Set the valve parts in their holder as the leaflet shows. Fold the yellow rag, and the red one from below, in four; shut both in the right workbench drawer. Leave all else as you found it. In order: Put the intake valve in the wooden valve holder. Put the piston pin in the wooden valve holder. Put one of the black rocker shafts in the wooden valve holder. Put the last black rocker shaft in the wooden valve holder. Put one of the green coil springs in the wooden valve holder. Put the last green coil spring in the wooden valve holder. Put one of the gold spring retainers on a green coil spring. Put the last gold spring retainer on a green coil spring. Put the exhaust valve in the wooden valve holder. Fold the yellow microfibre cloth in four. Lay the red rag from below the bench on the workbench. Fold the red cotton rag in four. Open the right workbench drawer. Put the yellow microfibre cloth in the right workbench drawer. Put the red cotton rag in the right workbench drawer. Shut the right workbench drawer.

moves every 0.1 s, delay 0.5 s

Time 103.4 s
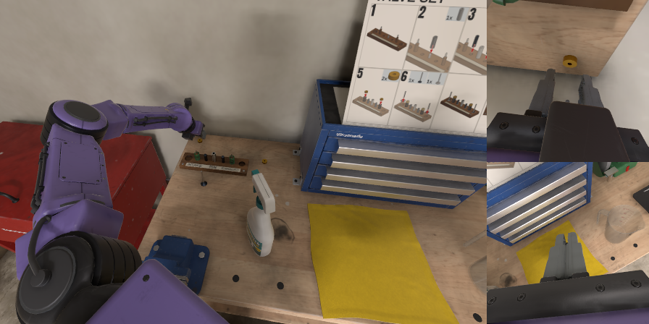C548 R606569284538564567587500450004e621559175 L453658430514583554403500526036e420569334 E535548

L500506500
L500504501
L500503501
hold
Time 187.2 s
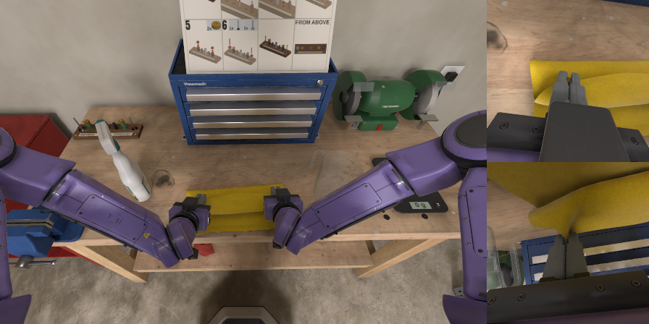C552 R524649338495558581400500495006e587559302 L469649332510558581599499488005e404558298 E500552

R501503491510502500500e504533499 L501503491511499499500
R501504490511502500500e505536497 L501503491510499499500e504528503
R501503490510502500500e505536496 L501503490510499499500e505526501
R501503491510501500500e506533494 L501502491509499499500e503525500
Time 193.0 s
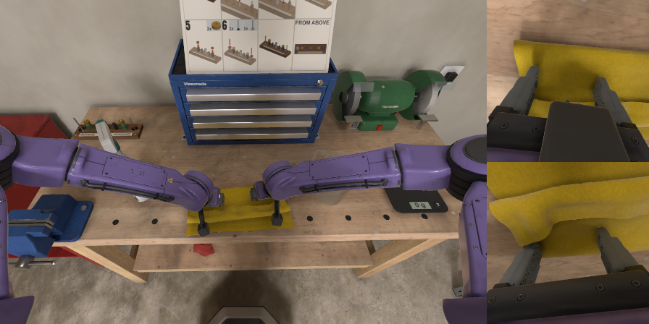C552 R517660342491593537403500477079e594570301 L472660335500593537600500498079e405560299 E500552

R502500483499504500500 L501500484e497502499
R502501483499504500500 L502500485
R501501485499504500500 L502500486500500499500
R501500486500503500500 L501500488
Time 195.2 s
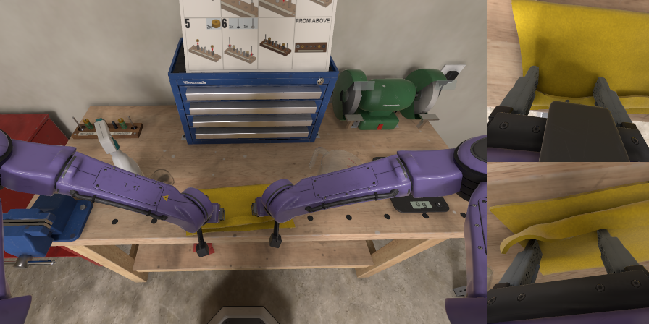C552 R519658327496593537401500490079e595568300 L473658322501593537600499498079e403559298 E500552

R501500492500502500500 L501500493
hold
hold
hold
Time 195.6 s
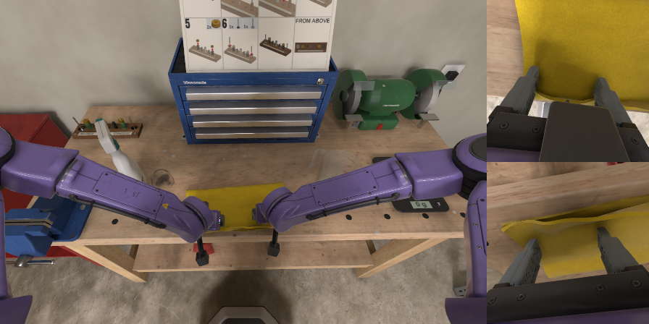C552 R519658322498593537400500495079e594568300 L473658317500593538600500499079e404559299 E500552

hold
R500491501e504498498 L500491500
R500480501e504490497 L499481501
R503465502500501500500e510481493 L498467503e489479490
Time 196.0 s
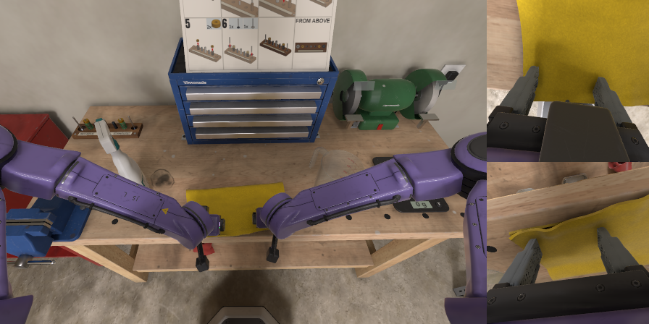C552 R519658319499593538400500497079e594568300 L473658315500593538600500498079e405559299 E500552

R507455502500501500495e514474489 L495458503499499500495e484475484
R517452501e525474481 L488454503e476474477
R527454500499500500494e534476473 L480454503499499500494e469476469
R536457499e542482464 L472456503499499500500e462481462
R542460498499500500494e545487458 L466458503499499501494e460487457
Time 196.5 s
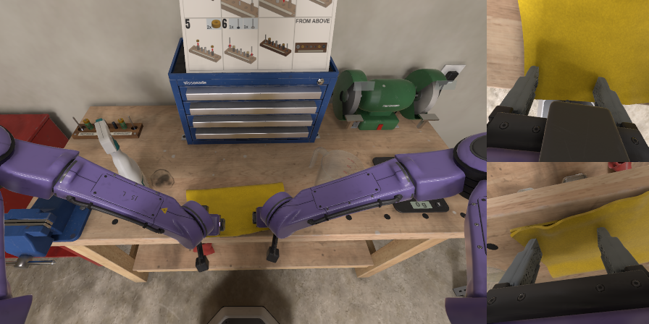C552 R519656319499593537400500498079e595567300 L473657315500592538600500498079e404558298 E500552

R545461498499500499500e545492453 L463460503498498501500e459493454
R546462498498500499494e543497449 L462461503498498501494
R546462498e539502447 L461461503
R545463498498500500496e535507446 L462462503499499500495
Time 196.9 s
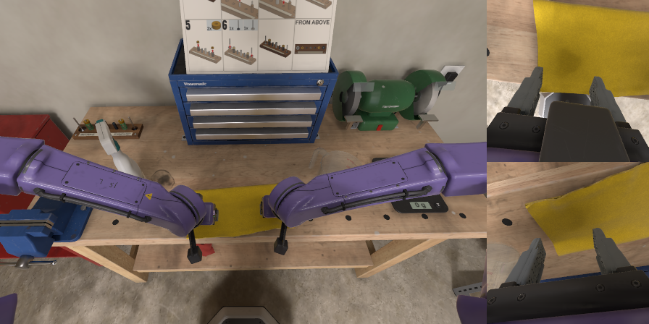C552 R525640320499593537400500498068e606558291 L469641316500593537600500499068e394549288 E500552

R541466498e527510452 L465465503499499500500
R537470498 L470470502
R529477499 L476476502499499501500
R521484499499501499500 L483483502
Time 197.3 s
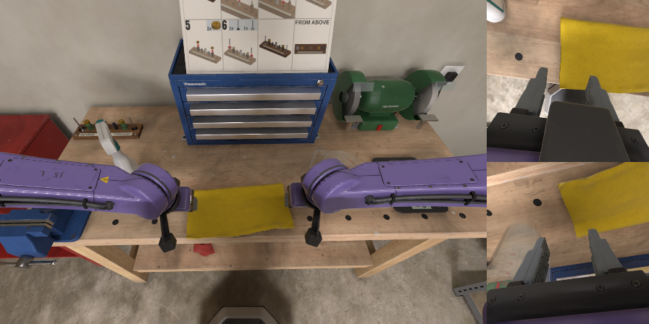C552 R538629320499593536400500498056e617556280 L458629317500593536600500501056e383547277 E500552

R512491500 L489491501499499501500
L495496501
hold
hold
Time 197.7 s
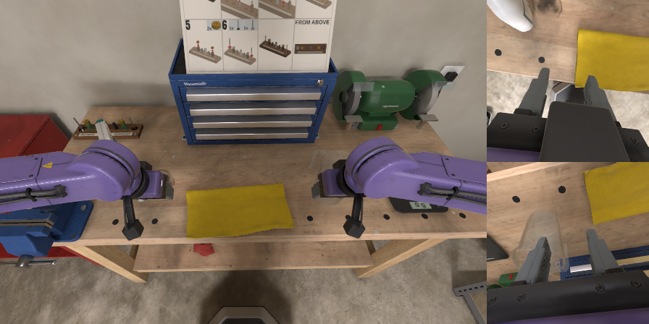C552 R553616319499594535400499498052e629560260 L446616318500594535600499502051e372553260 E500552

hold
B499500500
B491500500
B476500500
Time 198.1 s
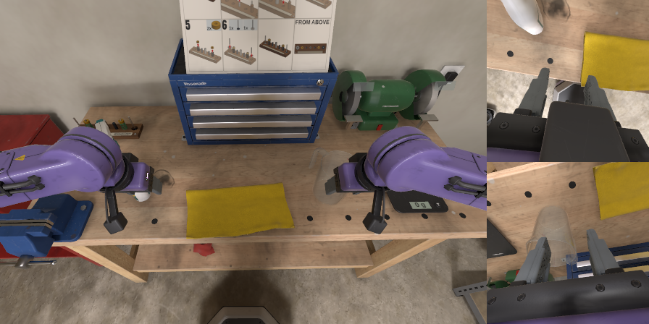C552 R557613319499594534400500498052e630561257 L443613319499594534600500502051e371554257 E500552

B460500500
B450500499
B446500499
B451500499
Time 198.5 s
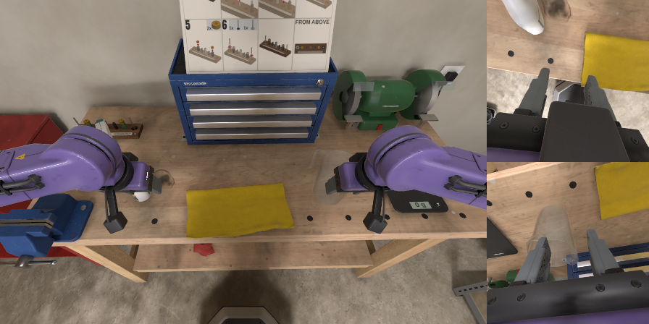C552 R557613318500594534400500499052e630560256 L442613318499594534600500502051e371553256 E500552

B462500500
B479500500
hold
hold
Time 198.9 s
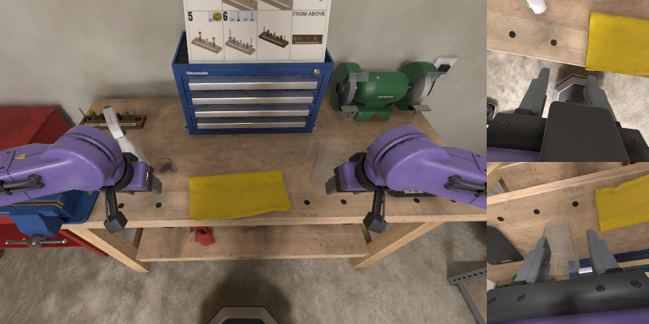C552 R557613319500594534400500499052e630561258 L443613319499594534600500502051e371553258 E500552

hold
hold
hold
hold
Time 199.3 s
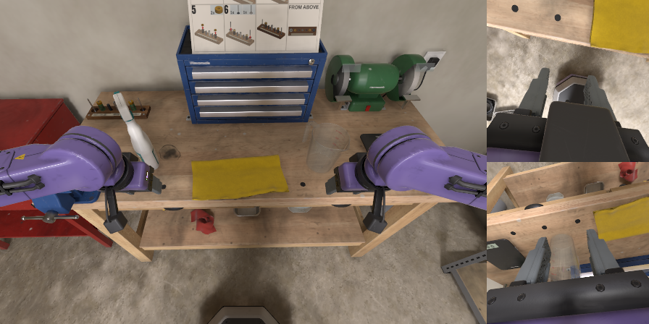C552 R557613319500594535400500499052e630561259 L442613319499594535600500502051e371554259 E500552

R500502500 L500502500
R500506502e500506500 L500506502e500506500
R500511501e500511500 L500511501e500511500
R500515500e500516500 L500515500e500516500
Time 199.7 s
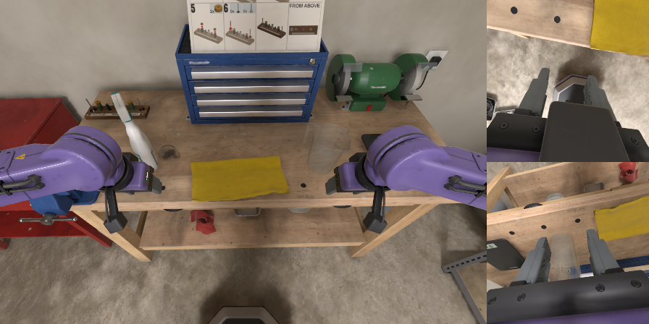C552 R557613319500594534400500499052e630561257 L442613319499594534600500502051e371553257 E500552

R500519499e500520500 L500519499e500520500
R500523500e500523500 L500523500e500523500
R500528500e500527500 L500528500e500527500
R500532500e500529500 L500532500e500529501
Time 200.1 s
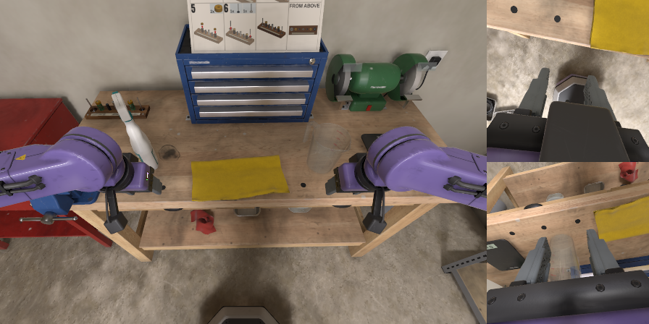C552 R557613319500594534400500499052e630560257 L443613319499594534600500502051e371553257 E500552

R500533500e500529500 L500533500e500529501
R500532500e500529500 L500532500e500529501
R500529500e500528500 L500529500e500528500
R500527500e500528500 L500528500e500528500
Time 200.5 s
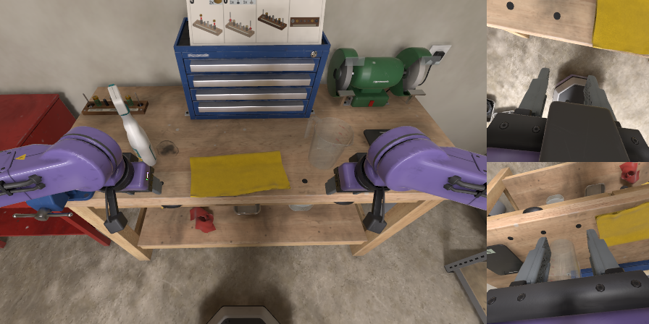C552 R557613319500594534400500499052e630561257 L442613319499594534600500502051e371553257 E500552

R500527500e500528500 L500527500e500528500
R500528500e500528500 L500528500e500528500
R500529500e500529500 L500528500e500528500
R500529500e500529500 L500529500e500529500
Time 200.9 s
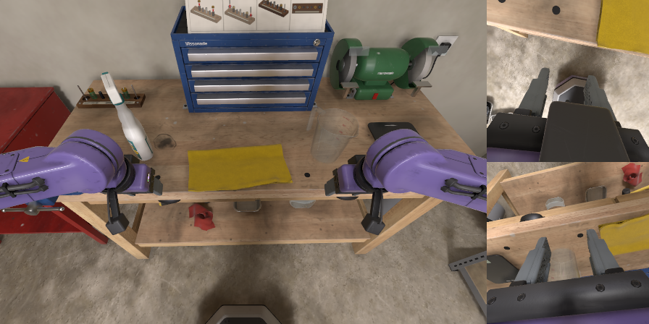C552 R557615319500594534400500499052e630561257 L443615319499594534600500502051e371554258 E500552

R500529500e500529500 L500529500e500529500
R500528500e500529500 L500528500e500529500
R500529500e500529500 L500529499e500529500
R500528500e500528500 L500528499e500528500
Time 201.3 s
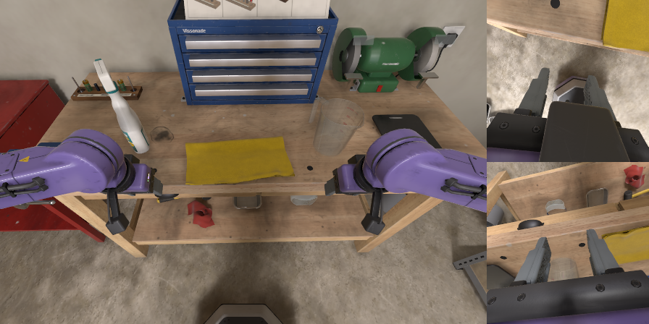C552 R557615319500594534400500499052e630560257 L443615319499594534600500503051e371553258 E500552

R500527500e500527500 L500527500e500527500
R500526500e500527499 L500526500e500527500
R500527499e500528499 L500527500e500528500
R500529499e500529500 L500529500e500529500
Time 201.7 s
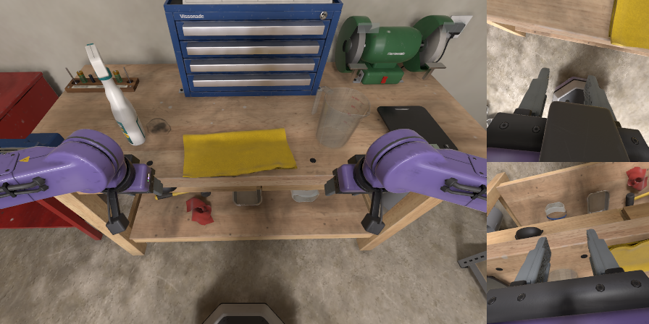C552 R557615319500594534400500499052e630561258 L443615319499594534600500502051e371554258 E500552

R500528500e500528500 L500528500e500529500
R500528500e500528500 L500528500e500529500
R500528500e500528500 L500528500e500528500
R500529500e500528500 L500529500e500528500
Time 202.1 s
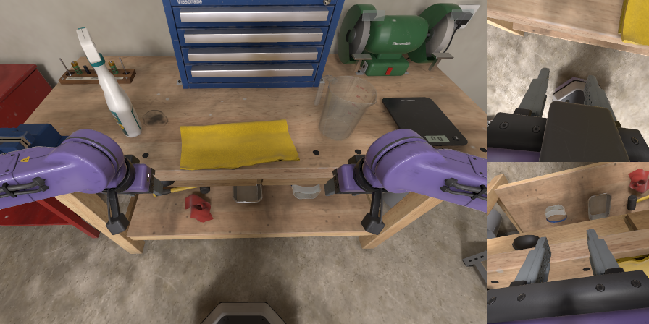C552 R557615319500594534400500499052e630560257 L443615319499594534600500503051e371553258 E500552

R500529500e500529500 L500529500e500528500
R500528500e500529500 L500528500e500529500
R500528500e500529500 L500528500e500529500
R500529500e500529500 L500529500e500529500
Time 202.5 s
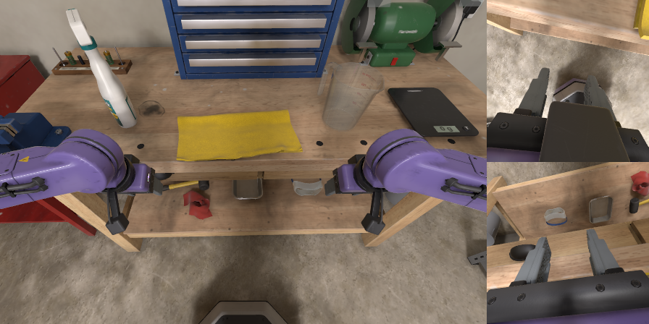C552 R557615319500594534400500499052e630560257 L443614319499594534600500502051e371553258 E500552

R500529500e500529500 L500529500e500529500
R500529500e500529500 L500529500e500529500
R500528500e500529500 L500528500e500529499
R500528500e500529500 L500528500e500529499
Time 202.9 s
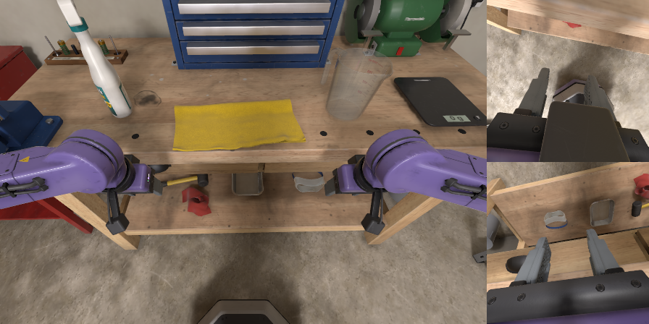C552 R557615319500594534400500499052e630560257 L443614319499594534600500502051e371552258 E500552

R500527500e500529500 L500527500e500529499
R500525500e500529500 L500525500e500529499
R500522500e500526500 L500522500e500526499
R500517500e500521500 L500517500e500521499
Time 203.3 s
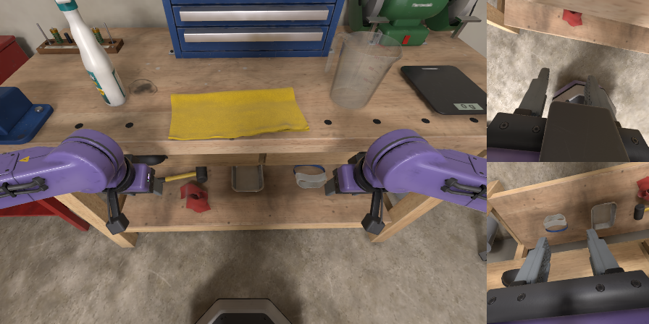C552 R557615319500594534400500499052e630561257 L443614319499594534600500502051e371554258 E500552

R500512500e500514500 L500512500e500514500
R500507500 L500507500
hold
hold
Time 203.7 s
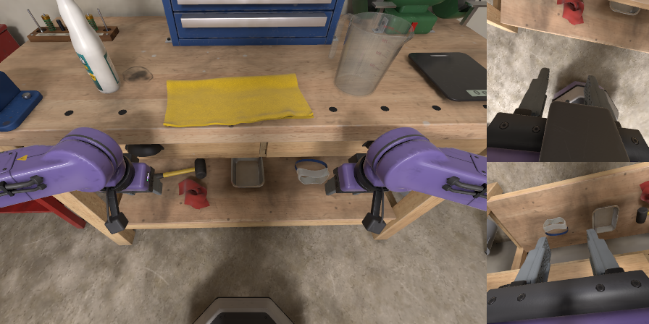C552 R557614319500594534400500499052e630559257 L443613319499594534600500502051e371552257 E500552

hold
hold
E500492
E500475
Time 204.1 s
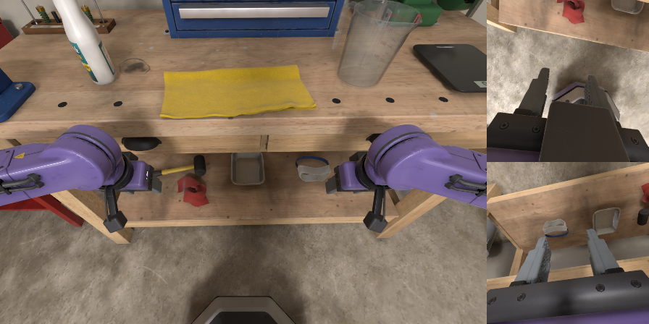C552 R557613319500594534400500499052e630560257 L443613319499594534600500502051e371553257 E500552

E500459
E500458
hold
hold
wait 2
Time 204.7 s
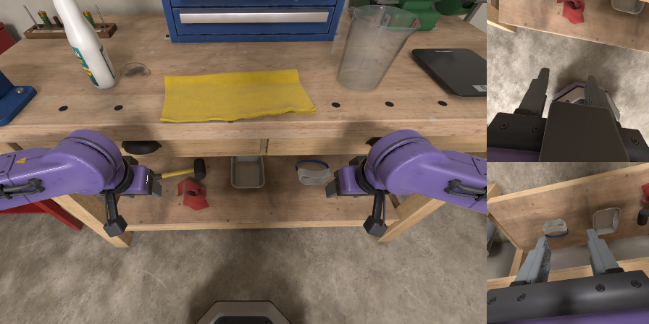C551 R557614318500594534400500499052e630561257 L443613318499594534600500502051e371554257 E500550

hold
hold
hold
R500499500
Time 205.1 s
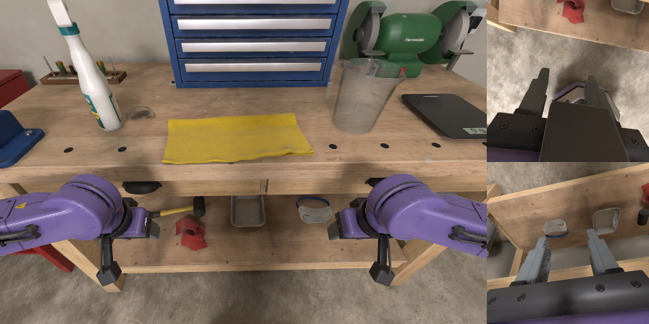C542 R557617316500594534400500499052e630564255 L442616316499594534600500503051e371557255 E500542

R500496500e500496500 L500496500e500496500
R500490500e500490500 L500490500e500490500
R500483500e500482500 L500482500e500482500
R500476500e500476500 L500476499e500476500
R500470500e500472500 L500470499e500472499
R500466500e500470500 L500467500e500471499
R500468500e500471500 L500468500e500471499
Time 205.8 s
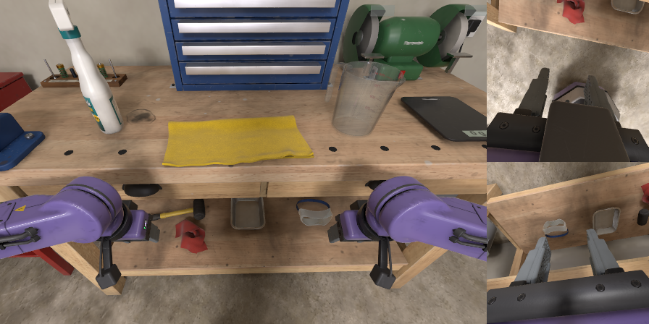C542 R557616316500594534400500499052e630564255 L442616316499594534600500503051e371557255 E500542

R500470500e500472500 L500470500e500472500
R500473499e500472500 L500472500e500472500
R500473500e500472500 L500472500e500472500
R500472500e500472500 L500472500e500472500
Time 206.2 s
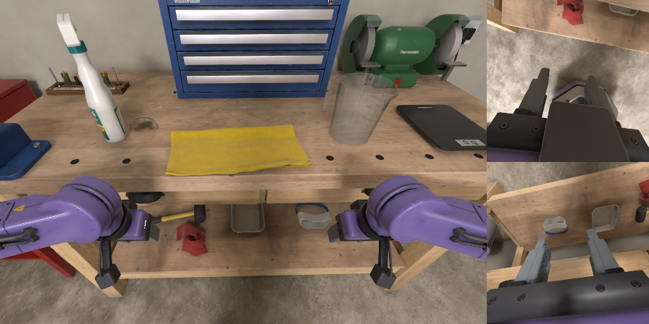C542 R557616316500594534400500499052e630565255 L443616316499594534600500503051e371558255 E500542

R500471500e500472500 L500472500e500472500
R500473500e500473500 L500473500e500473500
R500473500e500473500 L500473500e500473500
R500474500e500473500 L500473500e500473500
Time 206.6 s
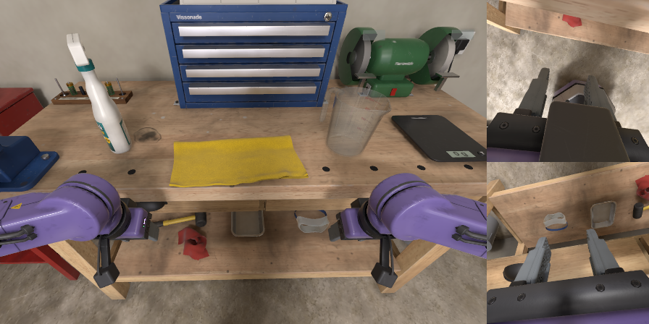C542 R557615316500594534400500499052e630565255 L443615316499594534600500503051e371558254 E500542

R500473500e500473500 L500473500e500473500
R500474500e500474500 L500474500e500473500
R500475500e500474500 L500475500e500474500
R500475500e500474500 L500475500e500475500
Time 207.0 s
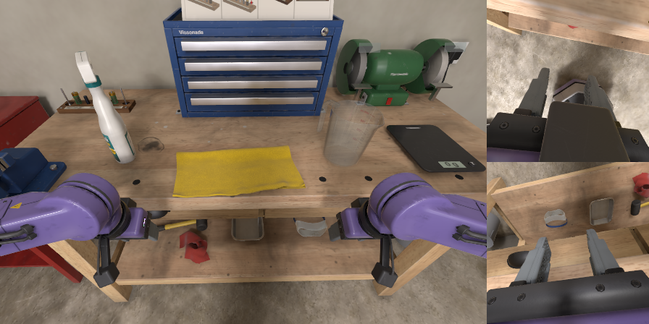C542 R557615316500594534400500499052e630565255 L443615316499594534600500503051e371558255 E500542

R500475500e500475500 L500476500e500475500
R500475500e500476500 L500475500e500476500
R500476500e500476500 L500476500e500476500
R500479500e500477500 L500479500e500477500
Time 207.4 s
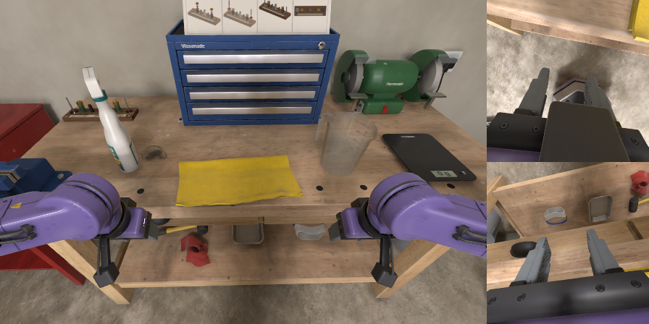C542 R557615316500594534400500499052e630564255 L443615316499594534600500503051e371556254 E500542

R500485500e500480500 L500485500e499480501
R500491499 Le499487501
hold
R500499500 L500499500
